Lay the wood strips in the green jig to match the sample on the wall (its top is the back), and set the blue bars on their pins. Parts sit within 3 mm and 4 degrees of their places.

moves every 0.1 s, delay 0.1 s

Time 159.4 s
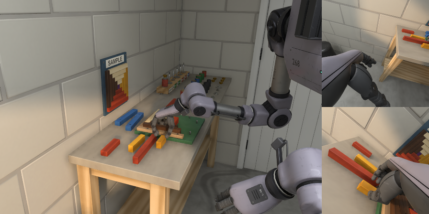C521 R503624494490599504407490534029t515525624i522569625m505568625r489540566l473537559e610594483 L553614388515575564595472511096t515512623i526395624m505394625r484394622l460398603e646585337

R501515501
R501514500
R500509500
hold
hold
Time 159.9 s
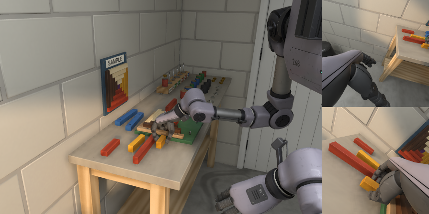C521 R503629494490599504407489534029t515525624i522569625m505568625r489540566l473537559e611595482 L553614388515575564595472511096t515512623i526395624m505394625r484394622l460398603e646585337

Rm500501500
Rt500502500i500498500m500499500
Rt500505500i499494500m500496500
Rt500505500
Rt500505500i499494500m500495500
Rt500504500i499494500m500495500
Rt500503499i500498499m500499499
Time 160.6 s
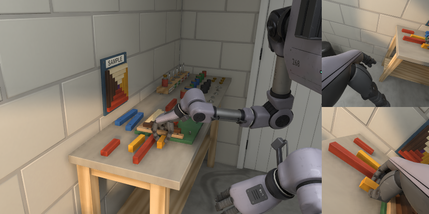C521 R503629494490599504407490534019t515529625i522563626m505563626r489540566l473537559e611595482 L553614388515575564595472511096t515512623i526395624m505394625r484394622l460398603e646585337

Rt501508497i500496498m500498498r500500498l500500498
Rt502513496i500494498m500496498r500500497
Rr500500497l500500497
R500500500t501512497i499493498m500495498r500500497
Rm500494498r500500497l500500498
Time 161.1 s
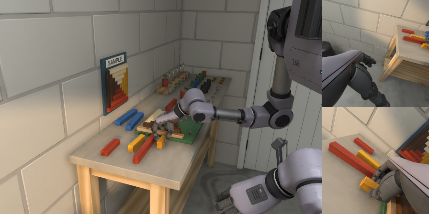C521 R503629494490599504407490534018t515531624i522563626m505563625r489540563l473537556e611595482 L553614388515575564595472511096t515512623i526395624m505394625r484394622l460398603e646585337

Rr500500497l500500498
Rr500500497l500500498
hold
Rr500501497l500501498
hold
hold
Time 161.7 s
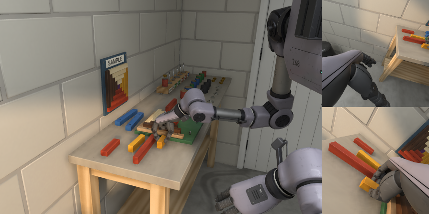C521 R503629494490599504407490534018t515530624i522562625m505563625r488541557l473538553e611595482 L553614388515575564595472511096t515512623i526395624m505394625r484394622l460398603e646585337

R500488501r500501499l500501499
R497476505500498500500
R488467521500493500500
R480467537500486500500r500501499l500501499
R475470550500481500500
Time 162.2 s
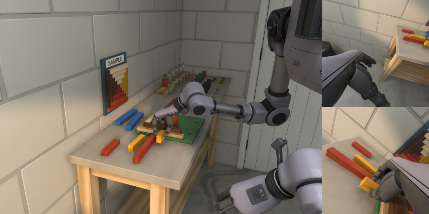C521 R500620499490599503405489528018t515530624i522562625m505563625r488542556l472539552e607588501 L553614387515575564595471511096t515512623i526395624m505394625r484394622l460398603e646585337

R476479552500478500500
R478487553500475501500
R481492553499473501500
R487495548499474502500
R492496540499476504500
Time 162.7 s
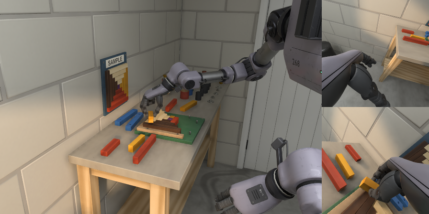C521 R489612525490599499402489485018t515530624i522562625m505563625r488543555l472540551e598553539 L553614388515575564595471511096t515512623i526395624m505394625r484394622l460398603e646585337

R498497532498478504500
R502497527498479504500
R506497523497478505500
R513498518496476506500
R518498513494474508500
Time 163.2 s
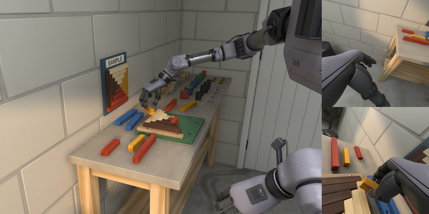C521 R490610540484598490416481449018t515530624i522562625m505563625r488543555l472540551e591540544 L553614388515575564595472511096t515512623i526395624m505394625r484394622l460398603e646585337

R524498508492473509500
R529498502489474509500
R535499497487475508500
R537500493486476508500
R532500491487480507500
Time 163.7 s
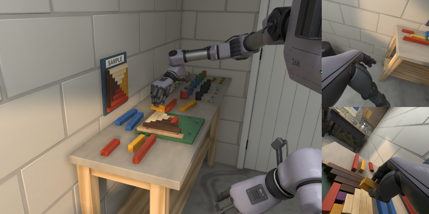C521 R503609541477591466451459423018t515530624i522562625m505563625r488543555l472540551e587544542 L553614388515575564595472511096t515512623i526395624m505394625r484394622l460398603e646585337

R526501491489485504500
R519501492492490502500
R514502494495493501500
R508501497497496500500
hold
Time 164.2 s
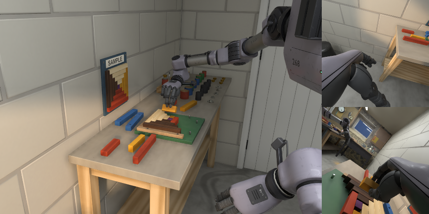C521 R514609537479583448471444422018t515530624i522562625m505563625r488543555l472540551e586548541 L553614388515575564595472511096t515512623i526395624m505394625r484394622l460398603e646585337

hold
hold
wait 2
R501501499
hold
hold
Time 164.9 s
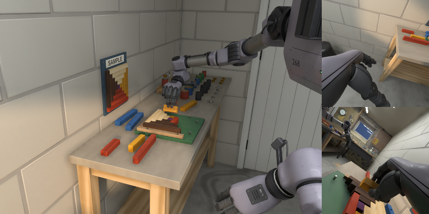C521 R514609537480583448471444422018t515530624i522562625m505563625r488543555l472540551e586548540 L553614388515575564595472511096t515512623i526395624m505394625r484394622l460398603e646585337

hold
B500499500
B496491500
B491477500
B486465500
B484461500
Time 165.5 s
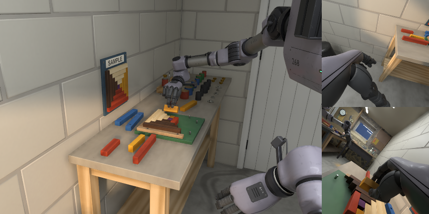C521 R516609542480583448471444422018t515530624i522562625m505563625r488543555l472540551e589548548 L555614393515575564595471511096t515512623i526395624m505394625r484394622l460398603e649585345

B486467500
B493483500
hold
hold
hold
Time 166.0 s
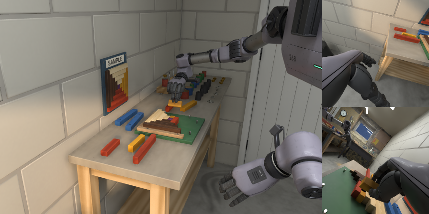C521 R520609553480583448471444423018t515530624i522562625m505563625r488543555l472540551e592548557 L558614405515575564595472511096t515512623i526395624m505394625r484394622l460398603e652585354

hold
hold
R500511500
R501523500
R501531499
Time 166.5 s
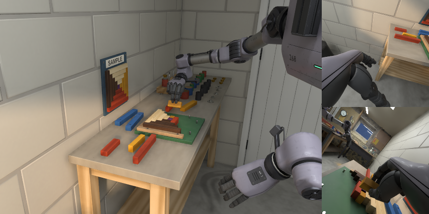C521 R520612553480583448471444422018t515530624i522562625m505563625r488543555l472540551e590552555 L558614405515575564595472511096t515512623i526395624m505394625r484394622l460398603e652585354

R501530500
R500523501
R500517500
R500509500501500499500
hold
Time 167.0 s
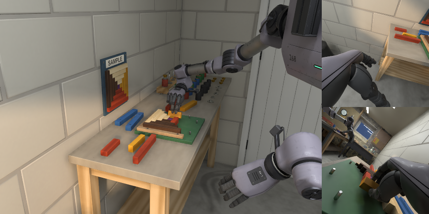C521 R521624553480583447471444423018t515530624i522562625m505563625r488543555l472540551e582558549 L558614404515575564595472511096t515512623i526395624m505394625r484394622l460398603e652585354

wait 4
R499499500
hold
hold
hold
R499502500500501500500t501509498i500495499m500497499
R498503500t500503500i500498500m500499500
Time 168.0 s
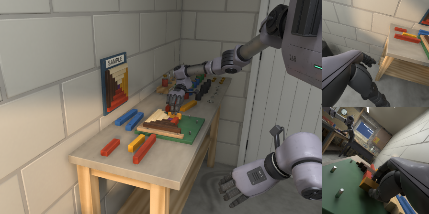C521 R520624553481583448470445422018t515530624i522562625m505563625r488543555l472540551e582558549 L558614404515575564595472511096t515512623i526395624m505394625r484394622l460398603e652585354

R498502500t500499500i500501500m500501500
R499499500
R500498500i500501500m500501500
R499497498t500499500i500501500m500501500
R497498494t500497500i500503500m500503500
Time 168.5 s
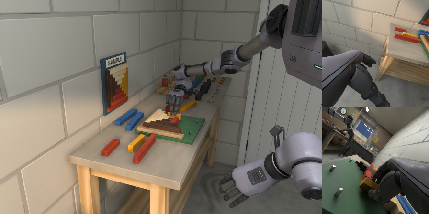C521 R520624553480583448470445423021t515528624i522564626m505564625r488543555l472540551e582558549 L558614404515575564595472511096t515512623i526395624m505394625r484394622l460398603e652585354

R496500490501500500500t500493500i501508500m500506500r500499503l500499502
R496501487t500495500r500497506l501498505
R496501487m500504500r500497507l501498505
R496500490r500499506l500499505
R498500493t501500500r500500504l500500504
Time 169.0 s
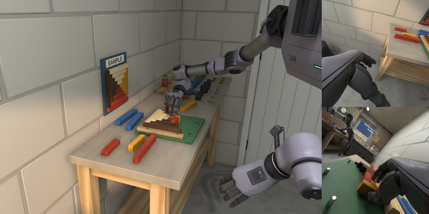C521 R518624548480584449470445422034t514522624i523572626m505571625r489540562l473538556e586559550 L558614404515575564595471511096t515512623i526395624m505394625r484394622l460398603e652585354

R499500497r500500503
hold
R499501498500500500500
Rt500503499
R500500499
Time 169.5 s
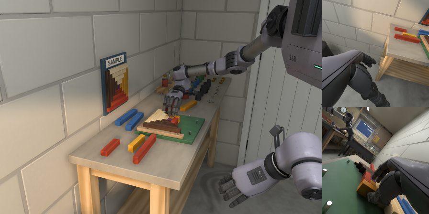C521 R517624547480584449469446422037t515520625i523572626m505571625r489540566l473538559e587559550 L558614405515575564595472511096t515512623i526395624m505394625r484394622l460398603e652585354

Rt500501500i500501500m500502500
R501498503t501497500i500505499m500506500
R502494505t501495500i501506499m500506500
R500484505500501500500
R495474501501502500500i500502500
R479465494504508498500
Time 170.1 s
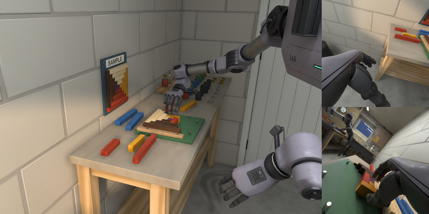C521 R517620548480584450469446422047t516516624i523578625m505578625r489540566l473538559e590555553 L558614404515575564595471511096t515512623i526395624m505394625r484394622l460398603e652585354

R462463486507516497500t499500500
R450470478509522495500
R446483474510525493500
R449493472509524493500
R454496472508522495500
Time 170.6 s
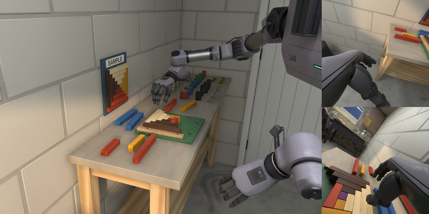C521 R496607540476592470440462430048t515515624i523578625m505578625r489540566l473538559e594548557 L558615405515575564595472511096t515512623i526395624m505394625r484394622l460398603e652585354

R459498473507521495500
R460498472507522494500
R462498471507522493500
R461499467507524491500
R459500460506527490500
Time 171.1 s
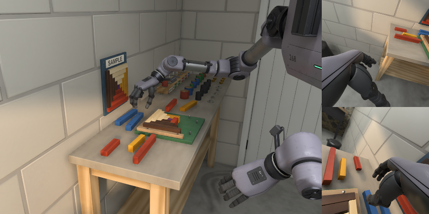C521 R476606527481598489414478453048t515515624i523578625m505578625r489540566l473538559e583574536 L559615405515575564595472511096t515512623i526395624m505394625r484394622l460398603e652585354

R460500455505528488500
R464499452504529487500
R468500449503529486500
R473503447502528485500
R478512446501526486500
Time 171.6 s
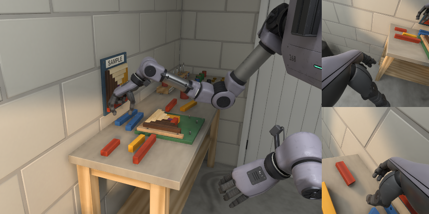C521 R458606504501600498400501500048t515515624i523578625m505578625r489540566l473538559e556582491 L558614404515575564595472511096t515512623i526395624m505394625r484394622l460398603e652585354

R482523446500525487500
R488532455500520490500
R494532472501511494500
R498528487501505497500
R499520495500502499500
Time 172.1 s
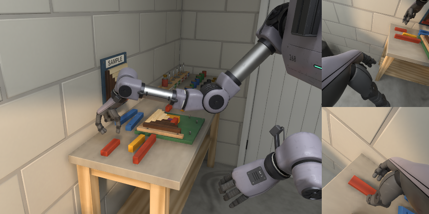C521 R452619484517598494407518532048t515515624i523578625m505578625r489540566l473538559e547576472 L558614404515575564595472511096t515512623i526395624m505394625r484394622l460398603e652585354

R500512499
R501506500
hold
hold
R499506501t500501500
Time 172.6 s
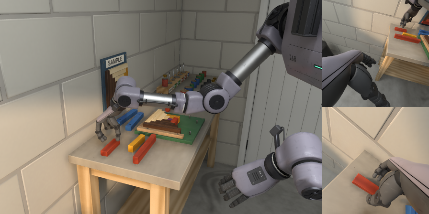C521 R452624483517598494407518533048t515515624i523578625m505578625r489540566l473538559e547577472 L558614404515575564595472511096t515512623i526395624m505394625r484394622l460398603e652585354

R499514501t500504500i500496500m500496500
R499518501t500505500i500495500m500495500
R499517500t500505500m500495500
R499512500t500504500i500496500m500495500
Rt500504500i500496500m500495500
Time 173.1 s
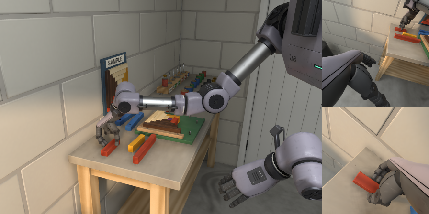C521 R451631483517598494407518533038t515521624i523573625m505573625r489540566l473538559e547576473 L558614404515575564595472511096t515512623i526395624m505394625r484394622l460398603e652585354

Rt500504500i500496500m500495500
Rt500504500i500496500m500495500
Rt500504500i500496500m500495500
Rt500499500i500496500m500501500
Ri500496501
